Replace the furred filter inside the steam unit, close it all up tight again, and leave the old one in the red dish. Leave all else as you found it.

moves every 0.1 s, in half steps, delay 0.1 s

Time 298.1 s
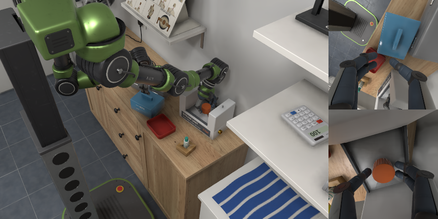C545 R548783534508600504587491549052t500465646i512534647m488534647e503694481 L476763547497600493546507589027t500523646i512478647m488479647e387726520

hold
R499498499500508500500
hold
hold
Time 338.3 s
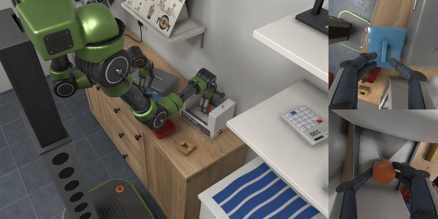C545 R548783534496600494451492413036t500473645i512526646m488526646e484717460 L472770560496600495559506580027t500522646i512479647m488479647e384726517

hold
Rt500516496i500485496m500485496
R500502500t500501500i500499500m500500501
Rt500499500i500501500m500501500
Rt500497500i500502500m500502500
R499502499500490500500t500496500i500502500m500502500
R499498499500470500500t500495500i500504500m500504500
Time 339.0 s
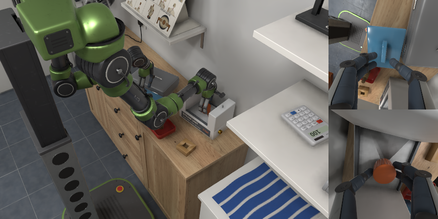C545 R548783534496600493451492413042t500470645i512529646m488529646e484717460 L472770560496600495559506580027t500522646i512479647m488479647e384726517

R497494500499440499500i500505500m500505500
R496492499499404499500
R496494499500376500500i500502500m500502500
R496496499500358500500
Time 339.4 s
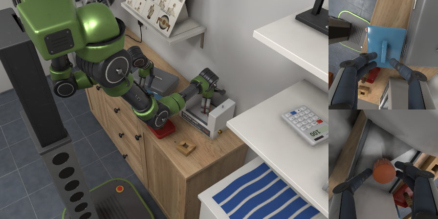C545 R548783534500600491493491401051t500466645i512534646m488534646e486715461 L472770560496600495559506580027t500522646i512479647m488479647e384726517

R497496500501350501500
R497496500503348500500
R497496500501348501500
R496498499501348501500
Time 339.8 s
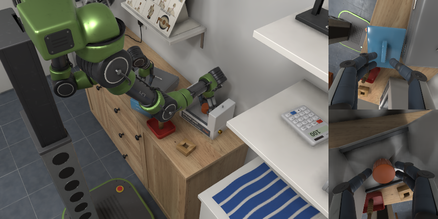C545 R548783534506600493561491421051t500466645i512534646m488534646e492711465 L472770560496600495559506580027t500522646i512479647m488479647e384726517

R497498497500346500500
R496498496501346501500
R496496496500346500500
R496496496499348501500
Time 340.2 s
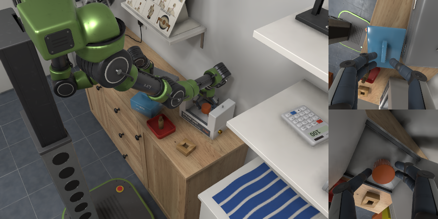C545 R548783534510600500599490494051t500466645i512534646m488534646e500702473 L472770560496600495559506580027t500522646i512479647m488479647e384726517

R496496496499348501500
R499496496499348501500
R499496496499348501500
R499496496499352499500
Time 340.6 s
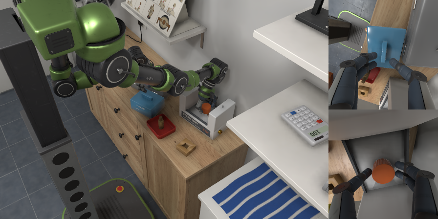C545 R548783534507600507571490570051t500466645i512534646m488534646e503694482 L472770560496600495559506580027t500522646i512479647m488479647e384726517

R499496496499368499500
R497498494499396499500
R499498496499430499500
R499498496499462499500
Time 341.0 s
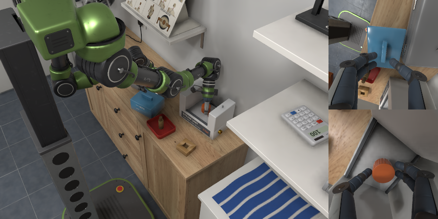C545 R548783534501600510508490599051t500466645i512534646m488534646e498697482 L472770560496600495559506580027t500522646i512479647m488479647e384726517

R499498499
hold
hold
R499498499500500500500
hold
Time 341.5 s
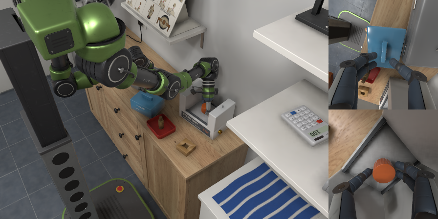C545 R548783534500600509497491600051t500466645i512534646m488534646e496699481 L472770560496600495559507580027t500522646i512479647m488479647e384726517

hold
R499500499t500503500i500496500m500496500
Rt500504500i500495500m500495500
hold
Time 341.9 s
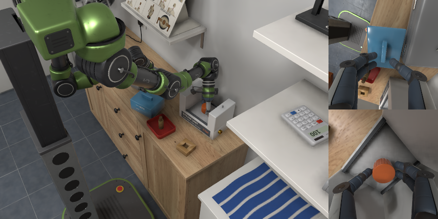C545 R548783534500600509497491600048t500467645i512532646m488532646e497699481 L472770560496600495559506580027t500522646i512479647m488479647e384726517

R499498496t500504500i500496500m500495500
Rt500499500i500496500m500495500
Ri500496500m500495500
Rt500505499m500496499
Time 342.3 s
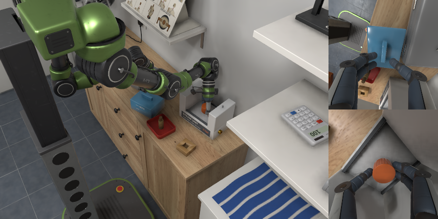C545 R548783534500600509497491600042t500468645i512528647m488527647e497699481 L472770560496600495559507580027t500522646i512479647m488479647e384726517

R497498497500502500500t500520495i500487496m500486496
R497498497500518500500t500531488i500477492m500477492
R497498497500540500500t500533486i500474490m500473490
R497496500501574501500t500533486i500473490m500472490
R497496500501602501500t500532486
